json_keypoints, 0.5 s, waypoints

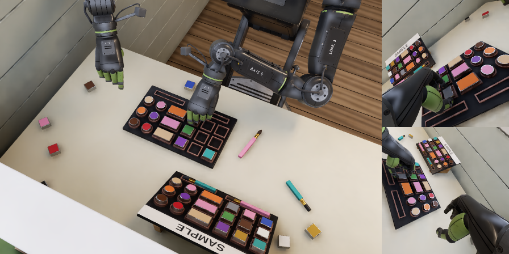R 493 -271 123, 0 0 -100, 82 57 0, 26, tips 15 18 124, 15 75 125, 6 44 74, -10 40 66, -22 39 59. L 461 -36 32, 6 -5 -100, -100 -3 -5, 14, tips 16 -27 124, 16 -67 125, 7 -44 63, -10 -42 56, -22 -42 51. Base. Camera 1008 226 965, -47 -24 -85, -45 89 0
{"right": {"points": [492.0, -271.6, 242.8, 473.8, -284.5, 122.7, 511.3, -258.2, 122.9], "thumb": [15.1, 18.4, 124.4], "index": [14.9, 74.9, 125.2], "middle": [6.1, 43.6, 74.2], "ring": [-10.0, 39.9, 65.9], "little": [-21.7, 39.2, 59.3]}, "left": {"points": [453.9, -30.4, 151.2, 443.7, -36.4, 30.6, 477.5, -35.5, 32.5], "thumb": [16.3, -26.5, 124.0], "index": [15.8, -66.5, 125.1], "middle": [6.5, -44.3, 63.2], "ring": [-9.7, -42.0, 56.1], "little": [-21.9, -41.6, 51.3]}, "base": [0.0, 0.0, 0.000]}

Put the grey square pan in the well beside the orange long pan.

{"right": {"points": [492.3, -270.5, 242.6, 473.9, -283.5, 122.5, 511.8, -257.0, 122.7], "thumb": [15.2, 17.9, 124.4], "index": [14.8, 74.9, 125.1], "middle": [6.0, 43.6, 74.3], "ring": [-10.0, 40.0, 66.1], "little": [-21.5, 39.2, 59.4]}, "left": {"points": [460.2, -40.4, 150.0, 441.0, -37.1, 30.1, 479.5, -35.8, 30.1], "thumb": [16.4, -23.1, 124.1], "index": [15.7, -69.9, 125.4], "middle": [6.6, -44.3, 63.1], "ring": [-9.7, -41.8, 56.4], "little": [-21.4, -40.9, 51.4]}, "base": [-0.3, -0.1, 0.000]}
